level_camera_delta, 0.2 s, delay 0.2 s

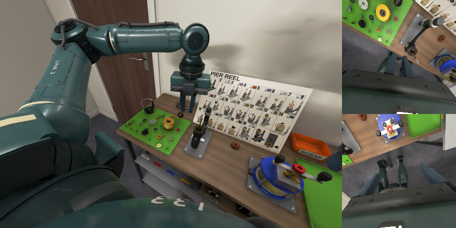R 296 167 52, 0 100 0, 80 0 -60, 110. L 57 253 332, 0 100 -1, 97 0 -23, 18. Base. Head 37 40. Camera 484, 0 64 77, 100 0 0

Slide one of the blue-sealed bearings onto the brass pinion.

R500500500 L552493485500500500483 E499500
